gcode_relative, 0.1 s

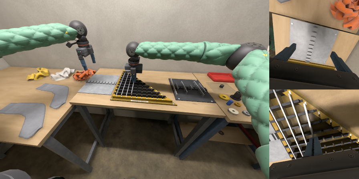R 683 76 58, 0 0 -100, 0 -100 0, 3. L 716 393 147, 0 0 -100, 100 0 0, 110. Base. Head 6 39. Camera 148 13 414, 77 8 -63, 11 -99 0

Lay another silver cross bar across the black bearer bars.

T1 G91 G1 X-0.1 Y0.4 Z-2.3 A0.0 B0.0 C0.0 S0.3
